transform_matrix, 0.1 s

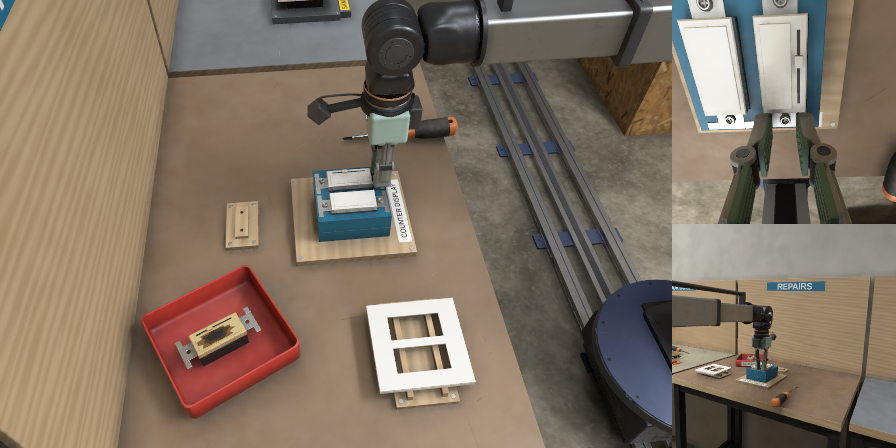R 813 -30 80, 0 0 -100, 0 -100 0, 20. Base. Camera 944 572 700, -7 -63 -77, -99 11 0
matrix: 1.000 -0.004 0.001 0.813 -0.004 -1.000 0.001 -0.030 0.001 -0.001 -1.000 0.080; gripper: 0.020
base: 0.000 0.000 0.000

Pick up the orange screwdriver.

matrix: 1.000 -0.004 0.001 0.813 -0.004 -1.000 0.003 -0.031 0.001 -0.003 -1.000 0.083
